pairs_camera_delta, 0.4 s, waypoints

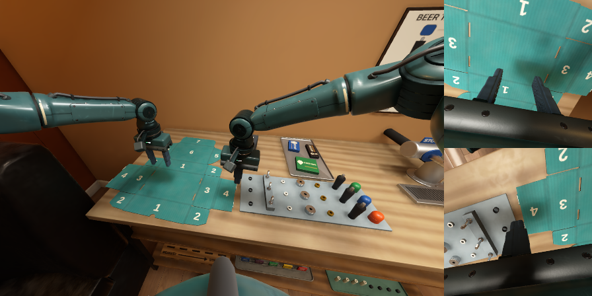R 53 107 502, -2 80 60, -98 -14 17, 0. L -235 53 568, 1 80 60, -98 -11 17, 50. Base. Camera 512, 0 -81 -59

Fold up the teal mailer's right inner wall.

R: position x=+0 y=+20 z=+15 rotation rx=+0.4 ry=-0.1 rz=+0.1 grip=+1 | L: position x=-10 y=+50 z=+50 rotation rx=+0.1 ry=+0.0 rz=+0.0
